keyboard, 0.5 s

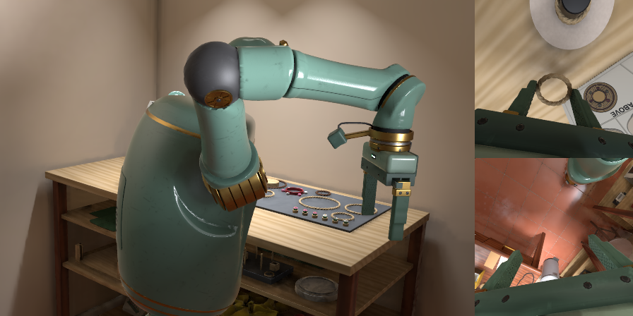R 251 287 858, 0 100 0, -13 0 99, 110. L -211 463 1980, 0 100 -1, 2 1 100, 56. Base. Camera 565, 1 22 98, 100 -5 0

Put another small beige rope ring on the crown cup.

L> a111 f4 w3 x10
